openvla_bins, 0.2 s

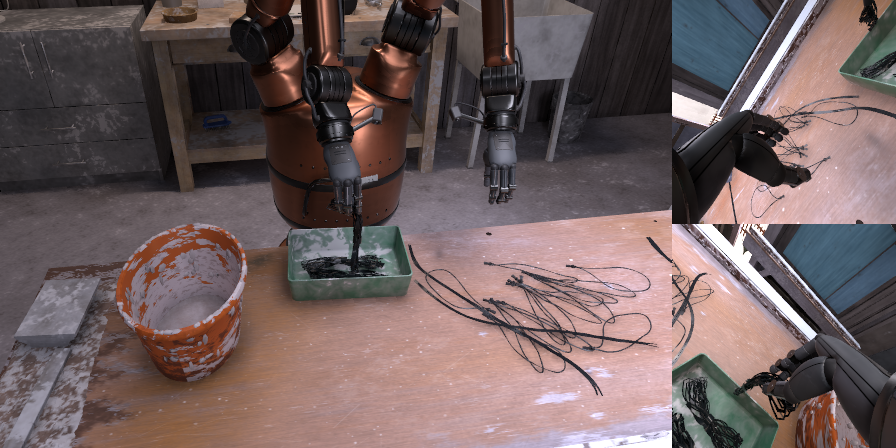R 32 -30 946, 13 83 55, 12 53 -84, 12, tips 13 19 106, 19 43 106, 2 43 106, -11 38 102. L 309 -68 1070, 1 82 57, 1 -57 82, 53, tips 12 -7 105, 18 -72 105, 3 -72 105, -10 -73 102. Camera 720, 0 -82 -57

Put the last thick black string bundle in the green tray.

136 113 150 130 119 125 0 128 129 128 128 128 128 128 128 128 128 128 128 128 128 128 128 128 128 167 128 128 128 128 128 128 128 128 128 128 128 128
